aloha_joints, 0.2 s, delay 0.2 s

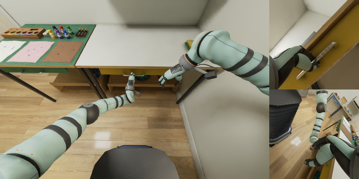R joints 72 67 -43 115 128 -96 1, 469 -168 872, 1 -20 -98, 0 98 -20, 44, tips 13 11 104, 18 68 105, 3 68 105. L joints 66 9 -83 40 -42 -81 163, 699 11 691, 93 -7 -35, -35 3 -94, 0, tips 13 -34 103, 18 -39 104, 5 -36 102. Torso joints 134. Base. Head 0 41. Camera 220 -2 1224, 53 0 -84, 0 -100 0
[1.156, 0.158, -1.448, 0.693, -0.739, -1.413, 2.842, 0.00, 0.013, -0.034, 0.103, 0.018, -0.039, 0.104, 0.005, -0.036, 0.102, 1.265, 1.176, -0.745, 2.014, 2.234, -1.670, 0.011, 0.55, 0.013, 0.011, 0.104, 0.018, 0.068, 0.105, 0.003, 0.068, 0.105, 0.134, 0.000, 0.000, 0.000, 0.001, 0.722]

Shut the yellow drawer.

[1.170, 0.134, -1.451, 0.632, -0.746, -1.389, 2.861, 0.00, 0.017, -0.060, 0.090, 0.015, -0.022, 0.094, 0.004, -0.032, 0.100, 1.264, 1.177, -0.745, 2.015, 2.233, -1.670, 0.011, 0.55, 0.013, 0.011, 0.104, 0.018, 0.068, 0.105, 0.003, 0.068, 0.105, 0.134, 0.000, 0.000, 0.000, 0.000, 0.722]
